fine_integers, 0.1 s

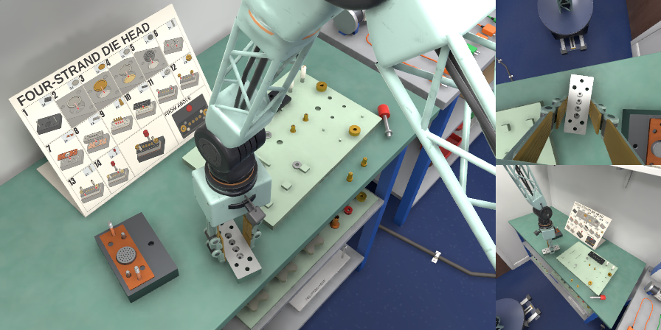R 706 -19 36, 0 0 -100, 33 95 0, 53. Camera 294 377 1041, 42 -44 -79, -72 -69 0
70584,-1852,3632,5182,30968,-55,5318

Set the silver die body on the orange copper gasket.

71988,-66,7624,5046,30984,-57,4354
